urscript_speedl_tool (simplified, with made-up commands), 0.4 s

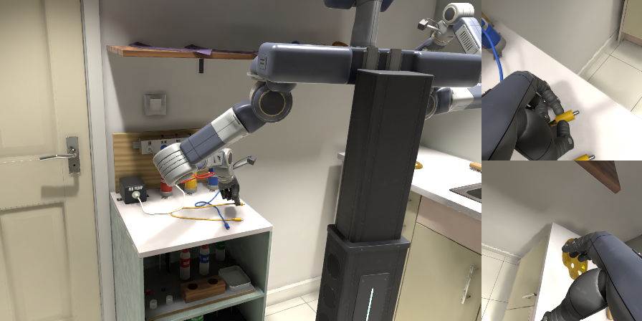R 647 102 1417, 0 100 0, -23 0 97, 96, tips 15 -12 123, 21 106 124, 4 106 125, -13 107 122, -28 104 102. L 25 605 1315, 29 94 -17, 3 -18 -98, 1, tips 18 -35 106, 18 -57 108, 7 -44 65, -9 -40 58, -21 -40 52. Base. Camera 640, 2 31 95, 100 -6 0

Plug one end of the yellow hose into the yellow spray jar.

right: speedl(in_tool([0.000, 0.000, 0.000, 0.00, 0.00, 0.00]), a=5)
right: rq_move(0)
right: set_thumb([0.000, 0.000, 0.000])
right: set_index([0.000, 0.000, 0.000])
right: set_middle([0.000, 0.000, 0.000])
right: set_ring([0.000, 0.000, 0.000])
right: set_little([0.000, 0.000, 0.000])
left: speedl(in_tool([0.025, -0.074, -0.109, 0.24, 0.22, -0.97]), a=5)
left: rq_move(255)
left: set_thumb([-0.001, -0.002, -0.002])
left: set_index([0.000, 0.004, -0.002])
left: set_middle([0.000, -0.003, -0.002])
left: set_ring([-0.002, -0.002, -0.002])
left: set_little([-0.001, -0.002, -0.003])
set_base([0.000, 0.000, 0.000])
